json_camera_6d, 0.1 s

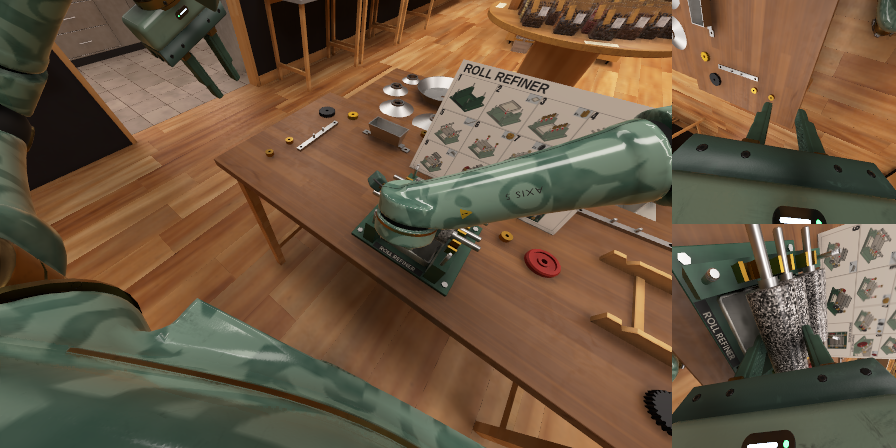R 180 -13 472, 42 1 91, 47 -86 -21, 50. L -195 -248 387, 14 27 95, -60 79 -13, 34. Base. Camera 1318, 0 -58 -82
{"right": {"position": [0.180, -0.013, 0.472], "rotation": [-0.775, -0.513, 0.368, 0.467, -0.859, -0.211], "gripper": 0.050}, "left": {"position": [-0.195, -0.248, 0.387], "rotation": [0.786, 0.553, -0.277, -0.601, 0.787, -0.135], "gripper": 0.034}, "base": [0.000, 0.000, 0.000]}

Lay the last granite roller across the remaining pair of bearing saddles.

{"right": {"position": [0.179, -0.007, 0.479], "rotation": [-0.776, -0.513, 0.369, 0.467, -0.859, -0.211], "gripper": 0.039}, "left": {"position": [-0.196, -0.248, 0.387], "rotation": [0.786, 0.553, -0.277, -0.602, 0.787, -0.134], "gripper": 0.034}, "base": [0.000, 0.000, 0.000]}
